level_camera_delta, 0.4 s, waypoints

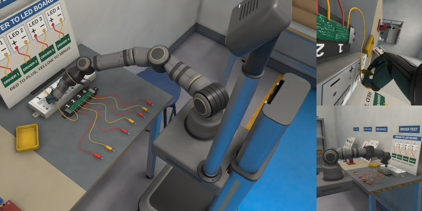R -391 1056 858, -77 62 14, -22 -5 -98, 2, tips 15 27 91, 16 46 92, 6 37 53. Base. Camera 1117, 6 78 62, 100 -7 0

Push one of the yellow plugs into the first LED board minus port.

R500504500500500500498t500507497i501493496m500500501 B500500500
